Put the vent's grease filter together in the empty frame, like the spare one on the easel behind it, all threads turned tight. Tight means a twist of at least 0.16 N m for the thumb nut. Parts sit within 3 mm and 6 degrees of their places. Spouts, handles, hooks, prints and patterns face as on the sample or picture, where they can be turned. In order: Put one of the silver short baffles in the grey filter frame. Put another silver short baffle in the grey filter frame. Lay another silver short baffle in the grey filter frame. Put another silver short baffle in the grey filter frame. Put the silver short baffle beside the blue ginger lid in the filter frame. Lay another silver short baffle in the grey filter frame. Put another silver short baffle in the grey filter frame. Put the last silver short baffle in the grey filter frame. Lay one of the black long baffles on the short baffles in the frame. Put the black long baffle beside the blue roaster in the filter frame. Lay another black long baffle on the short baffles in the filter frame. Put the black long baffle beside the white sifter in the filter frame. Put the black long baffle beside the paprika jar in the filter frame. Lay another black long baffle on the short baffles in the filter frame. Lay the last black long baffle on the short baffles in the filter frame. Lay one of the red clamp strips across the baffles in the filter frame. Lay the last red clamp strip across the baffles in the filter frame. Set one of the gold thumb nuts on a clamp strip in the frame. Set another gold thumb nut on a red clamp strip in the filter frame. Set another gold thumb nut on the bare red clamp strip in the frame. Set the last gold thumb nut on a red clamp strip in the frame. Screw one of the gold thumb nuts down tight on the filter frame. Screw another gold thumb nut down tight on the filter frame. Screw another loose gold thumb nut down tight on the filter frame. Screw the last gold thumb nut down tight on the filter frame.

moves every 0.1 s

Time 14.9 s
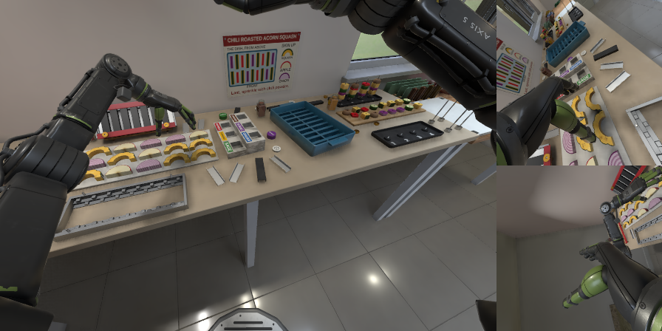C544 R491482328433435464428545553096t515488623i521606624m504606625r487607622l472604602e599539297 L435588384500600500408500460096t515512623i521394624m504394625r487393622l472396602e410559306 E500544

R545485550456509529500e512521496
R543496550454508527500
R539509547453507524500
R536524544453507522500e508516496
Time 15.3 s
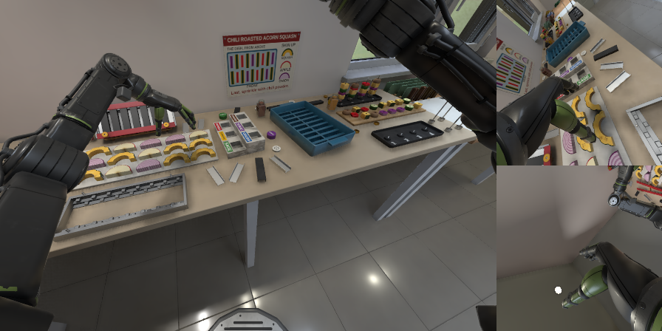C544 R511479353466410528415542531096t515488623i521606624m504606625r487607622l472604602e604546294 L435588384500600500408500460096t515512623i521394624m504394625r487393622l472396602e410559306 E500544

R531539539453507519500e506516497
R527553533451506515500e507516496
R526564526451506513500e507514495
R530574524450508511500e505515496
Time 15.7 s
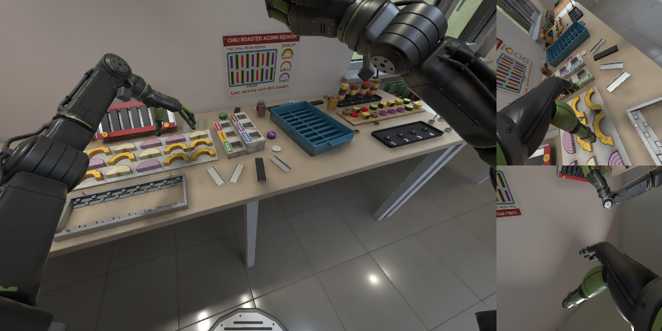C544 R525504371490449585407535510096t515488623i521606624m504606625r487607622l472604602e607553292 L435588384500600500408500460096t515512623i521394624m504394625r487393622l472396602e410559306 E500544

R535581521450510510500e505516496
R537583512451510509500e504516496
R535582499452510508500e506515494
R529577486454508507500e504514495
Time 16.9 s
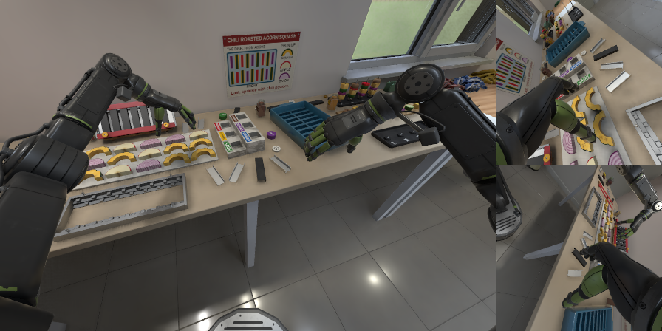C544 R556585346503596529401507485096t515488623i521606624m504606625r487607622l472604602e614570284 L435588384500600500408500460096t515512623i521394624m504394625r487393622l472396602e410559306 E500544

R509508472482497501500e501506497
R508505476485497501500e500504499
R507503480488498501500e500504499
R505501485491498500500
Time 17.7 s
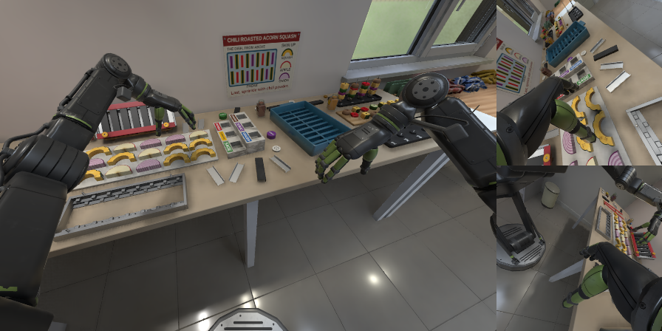C544 R561589331500600500402500479096t515488623i521606624m504606625r487607622l472604602e615572281 L435588384500600500408500460096t515512623i521394624m504394625r487393622l472396602e410559306 E500544

hold
hold
hold
hold
R499498498
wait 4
Li501500500r500513502l500503502
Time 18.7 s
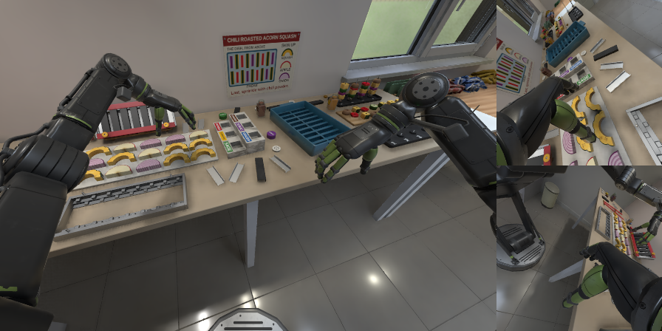C544 R560588331500600500402500479096t515488623i521606624m504606625r487607622l472604602e615572281 L435588384500600500408500460096t515512623i521394624m504394625r487393622l472396602e410559306 E500544

Li502500500m501500500r501546492l502524507
Li502500500m502500500r502560468l506556494
Lm502500500r502547450l507559464
Lr502518457l504535454
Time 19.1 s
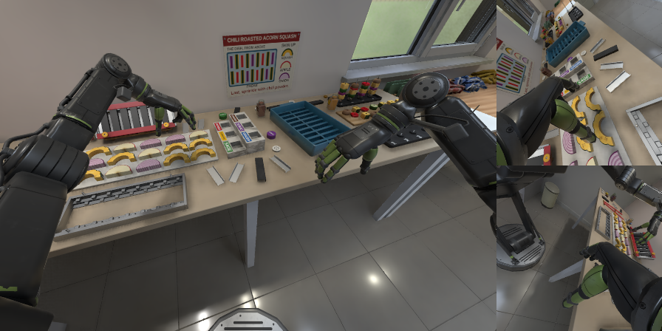C544 R560588331500600500402500479096t515488623i521606624m504606625r487607622l472604602e615572281 L435588384500600500408500460096t515512623i523395624m506394625r489457590l478454594e410559306 E500544

Lr501503478l501507469
Ll500499487
Lr500500498l500499496
Lr500500498l501500498
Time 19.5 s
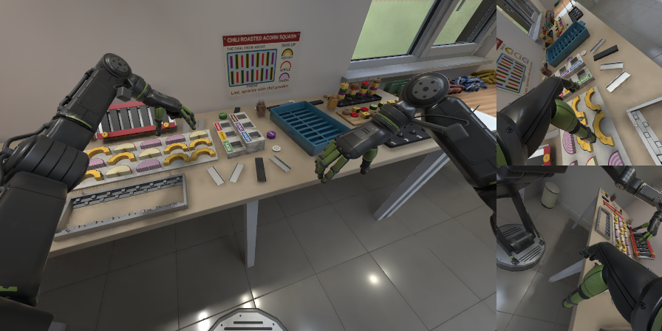C544 R560588331500600500402500479096t515488623i521606624m504606625r487607622l472604602e615572281 L435588384500600500408500460096t515512623i523394624m506394625r490460568l478461561e410559306 E500544

Ri501500500r500487501l500497502 Ll501500499
Ri502500500m501500500r500460494l502476507
Ri502500500m502500500r502440468l506444494 Ll500500499
Rm502500500r503452451l507441464
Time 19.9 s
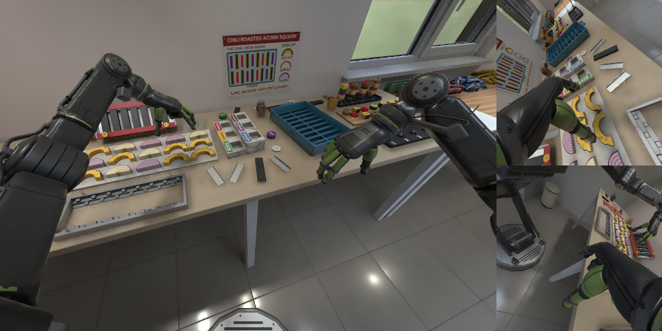C544 R560588331500600500402500479096t515488623i523605624m505606625r487561612l474573609e615572281 L435588384500600500408500460096t515512623i523394624m506394625r490460566l479461560e410559306 E500544

Rr502478455l504465454
Rr501496477l501493469
Rl500501487
Rr500500498
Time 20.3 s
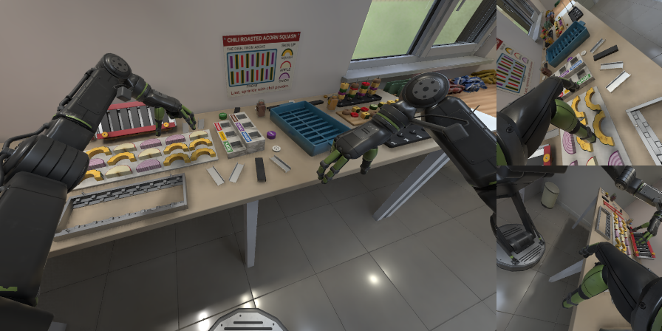C544 R560588331500600500402500479096t515488623i523606624m506606625r490540568l478539562e615572281 L435588384500600500408500460096t515512623i523394624m506394625r490460566l479461560e410559306 E500544

B503502499
Rr500500499 B511507497
R499499500 B521512494
B530518492
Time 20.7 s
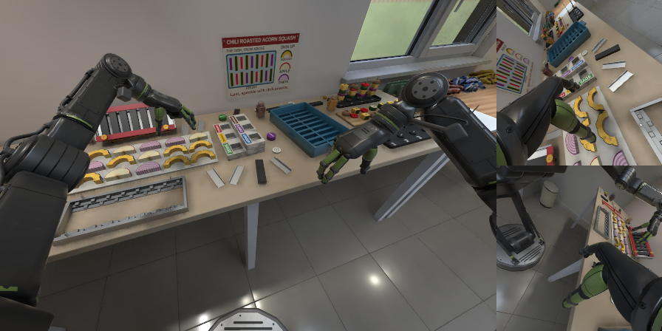C544 R560588332500600500402500479096t515488623i523606624m506606625r490540566l479539560e614573284 L435587385500600501408500460096t515512623i523394624m506394625r490460566l479461560e409559308 E500544

B538523490
B545526488
B549528487
B550530486
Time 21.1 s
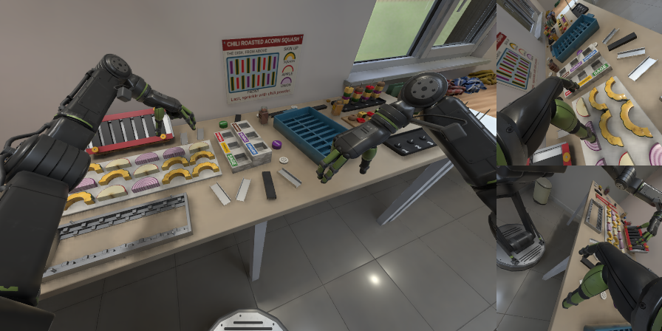C544 R560588332500600500402500479096t515488623i523606624m506606625r490540566l479539560e615572282 L435589385500600500408500460096t515512623i523394624m506394625r490460566l479461560e411559306 E500544

B551530486
B549528487
B546526488
B540523489
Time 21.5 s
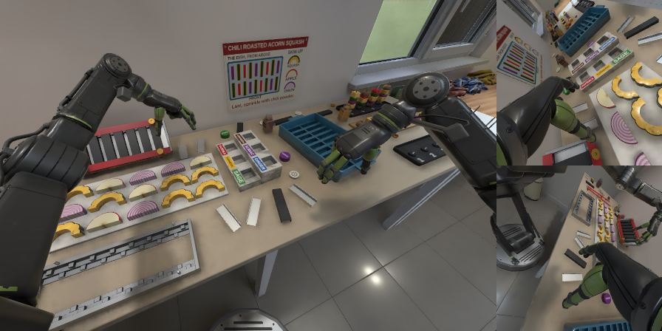C544 R561588331500600500402500479096t515488623i523606624m506606625r490540566l479539560e616572281 L435588384500600500408500460096t515512623i523394624m506394625r490460566l479461560e410559305 E500544

B532519491
B523514494
B514509496
hold
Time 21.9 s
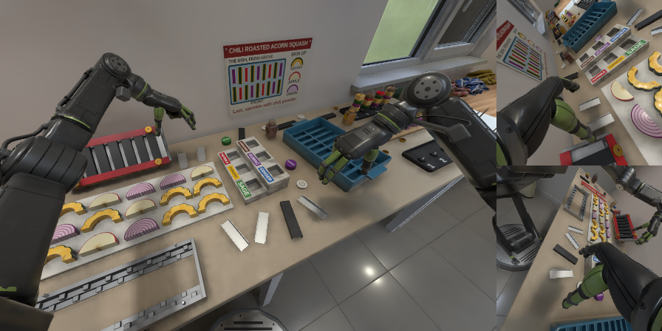C545 R561588330500600500402500479096t515488623i523606624m506606625r490540566l479539560e616572279 L435588384501600500408500460096t515512623i523394624m506394625r490460566l479461560e410559304 E500544

hold
R497497498500495500500t500502501i500497501m500498500 L503510496t500498501i500503501m500502500 B500500500
R491495499500489500500t500512501i500485501m500488500 L503525498t500488501i500515501m500512500
R482497502500481500500t500511501m500488500e484494521 L500542501t500489501m500512500
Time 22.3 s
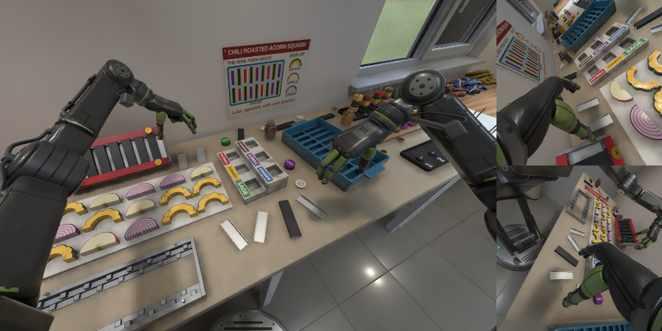C544 R558587331500600500404500471093t515492624i523599626m506602625r490540566l479539560e612572285 L435593385500600500408500460093t515508624i523401626m506398625r490460566l479461560e408562306 E500544

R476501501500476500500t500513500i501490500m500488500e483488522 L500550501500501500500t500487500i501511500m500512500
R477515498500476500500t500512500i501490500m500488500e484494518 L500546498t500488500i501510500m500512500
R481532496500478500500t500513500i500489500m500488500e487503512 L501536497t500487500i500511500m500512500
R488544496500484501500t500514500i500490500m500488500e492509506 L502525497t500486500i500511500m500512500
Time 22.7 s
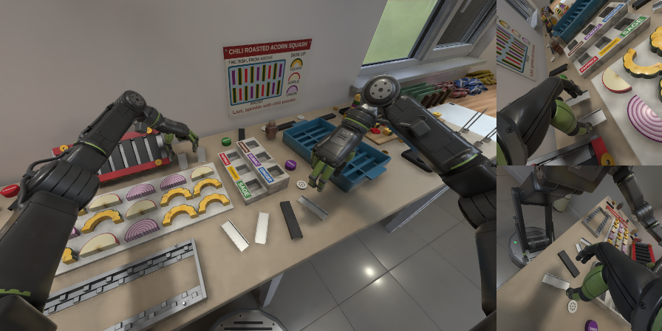C544 R550595330500600500420500440060t515509624i524583626m506585625r490540566l479539560e607570291 L436613384500600500408500461060t515491624i524417626m506415625r490460566l479461560e409572303 E500544

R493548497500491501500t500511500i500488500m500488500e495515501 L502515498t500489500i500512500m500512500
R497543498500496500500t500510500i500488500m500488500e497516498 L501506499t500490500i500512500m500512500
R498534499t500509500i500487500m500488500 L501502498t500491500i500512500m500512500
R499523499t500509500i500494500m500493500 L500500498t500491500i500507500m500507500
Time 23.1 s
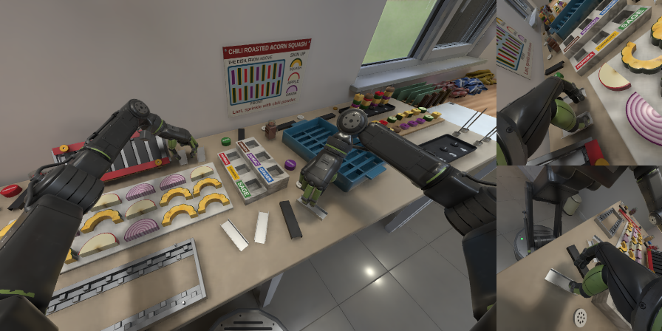C544 R547613330500600500426500433032t515522624i524568626m506570626r490540566l479539560e605576291 L436618384500600500408500461031t515478624i524432626m506430626r490460566l479461560e409574303 E500544

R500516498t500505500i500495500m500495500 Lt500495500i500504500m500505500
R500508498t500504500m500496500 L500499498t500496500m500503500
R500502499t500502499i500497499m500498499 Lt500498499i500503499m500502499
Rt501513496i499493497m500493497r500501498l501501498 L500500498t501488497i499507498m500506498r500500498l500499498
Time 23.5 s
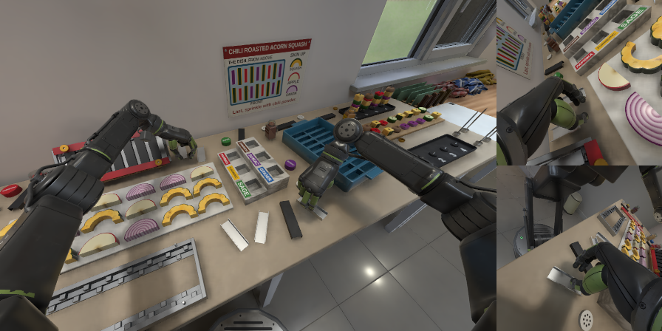C544 R547618330500600500426500433020t515529624i524563626m506564625r490540566l479539560e605578290 L436618384500600500408500461020t515471624i524437626m506436625r490460566l479461560e409575303 E500544

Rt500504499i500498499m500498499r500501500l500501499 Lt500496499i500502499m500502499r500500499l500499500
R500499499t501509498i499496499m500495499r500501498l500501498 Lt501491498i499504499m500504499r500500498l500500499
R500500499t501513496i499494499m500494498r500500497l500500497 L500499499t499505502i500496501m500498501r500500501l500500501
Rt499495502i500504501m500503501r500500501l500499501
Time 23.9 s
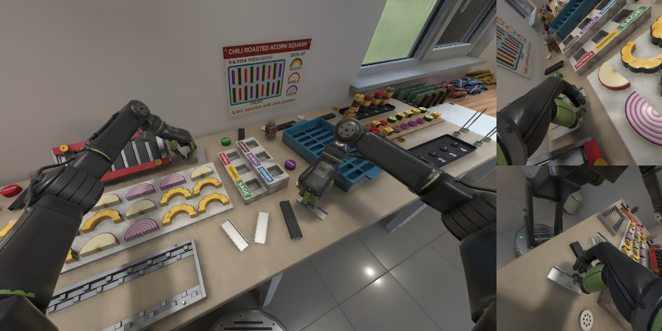C544 R547618330500600500426500433001t516541621i523557624m506557623r490541564l478540557e605578290 L436618384500600500408500461009t516464623i523441624m506439624r490460565l478461559e409575303 E500544

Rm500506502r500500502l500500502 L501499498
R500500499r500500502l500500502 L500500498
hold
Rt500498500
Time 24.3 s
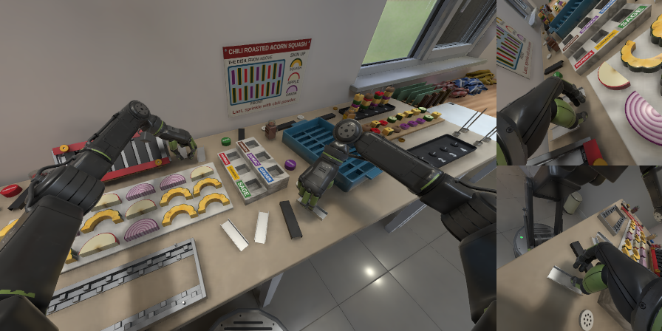C544 R547619330500600500426500433017t515531624i523563625m506563625r490540566l478539559e605578290 L436619384500600500408500461017t515470625i523437625m506437625r490460566l478460559e409575303 E500544

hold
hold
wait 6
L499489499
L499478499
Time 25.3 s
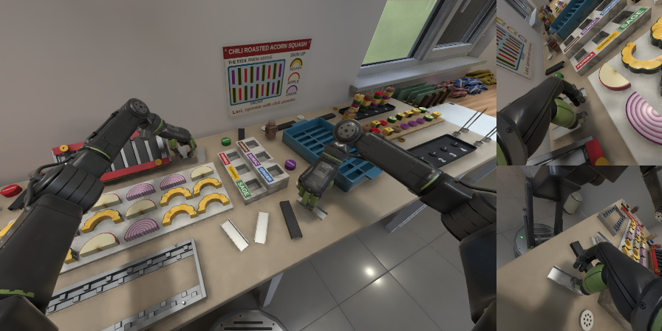C544 R547619330500600500426500433018t515530624i523563625m506563625r490540566l478539559e605579290 L436616385500600500408500461017t515470625i523437625m506437625r490460566l478460559e409574303 E500544

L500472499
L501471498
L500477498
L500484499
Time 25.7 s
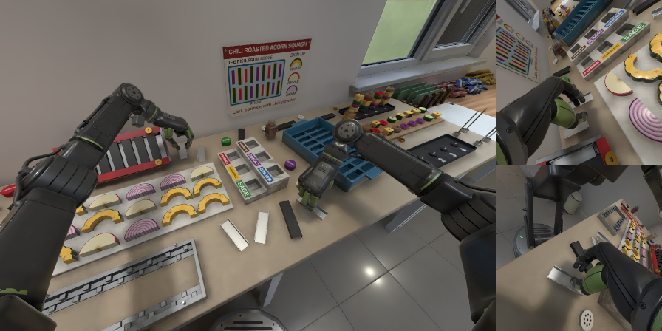C544 R547619330500600500426500433018t515530624i523563625m506563625r490540566l478539559e605579290 L436605385500600500408500461017t515470625i523437625m506437625r490460566l478460559e409569304 E500544

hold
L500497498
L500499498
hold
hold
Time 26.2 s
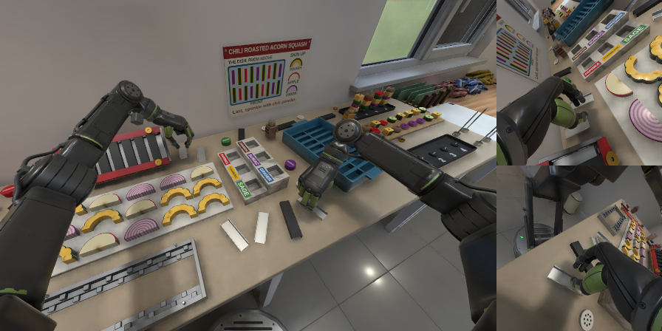C544 R547619330500600500426500433018t515530624i523563625m506563625r490540566l478539559e605578290 L436605384500600500408500461017t515470625i523437625m506437625r490460566l478460559e409568304 E500544

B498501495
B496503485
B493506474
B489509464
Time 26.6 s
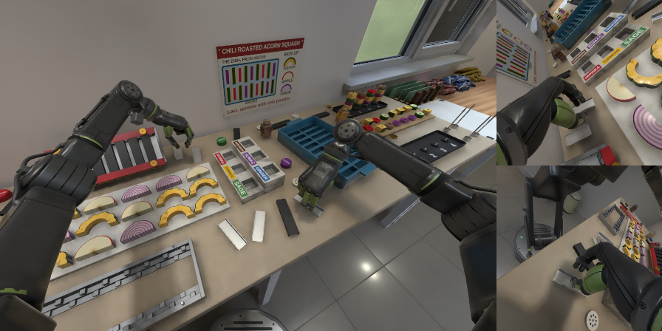C544 R547619330500600500426500433018t515530624i523563625m506563625r490540566l478539559e605578289 L436605384500600500408500461017t515470625i523437625m506437625r490460566l478460559e408568304 E500544

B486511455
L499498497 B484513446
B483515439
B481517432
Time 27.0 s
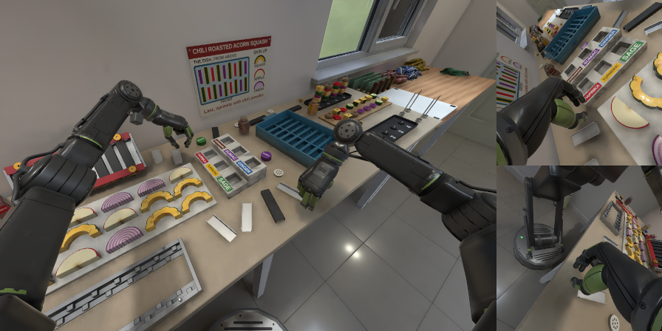C544 R547619330500600500426500433018t515530624i523563625m506563625r490540566l478539559e605578290 L436604384500600500408500461017t515470625i523437625m506437625r490460566l478460559e408568304 E500544

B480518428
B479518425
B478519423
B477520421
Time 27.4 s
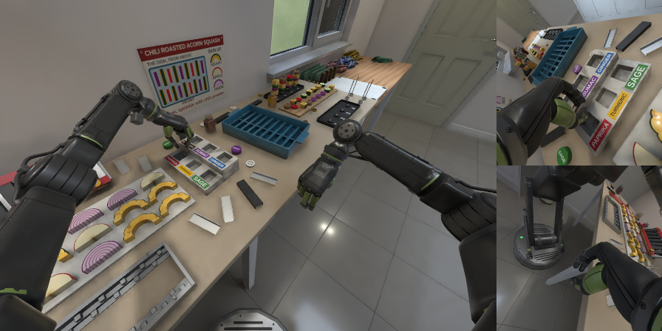C544 R547619330500600500426500433018t515530624i523563625m506563625r490540566l478539559e605578290 L436604384500600500408500461017t515470625i523437625m506437625r490460566l478460559e409568304 E500544

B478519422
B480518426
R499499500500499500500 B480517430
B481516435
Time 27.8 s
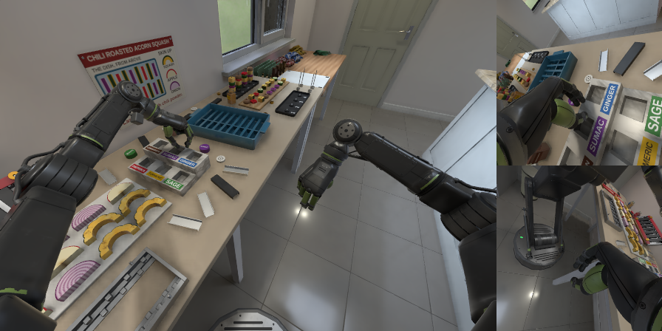C544 R547619331500600500426500432018t515530624i523563625m506563625r490540566l478539559e605579290 L436604385500600500408500461017t515470625i523437625m506437625r490460566l478460559e409568305 E500544

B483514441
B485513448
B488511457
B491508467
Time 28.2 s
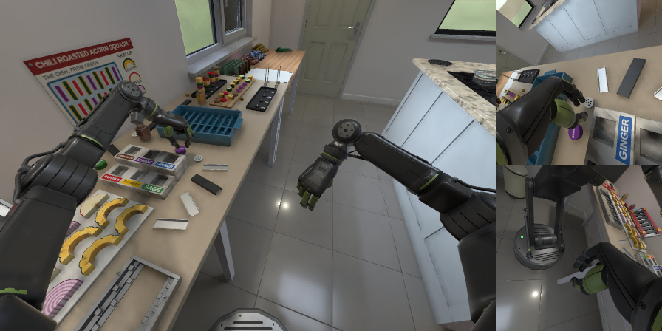C544 R547619331500600500426500432018t515530624i523563625m506563625r490540566l478539559e605579291 L436604385500600500408500461017t515470625i523437625m506437625r490460566l478460559e409568305 E500544

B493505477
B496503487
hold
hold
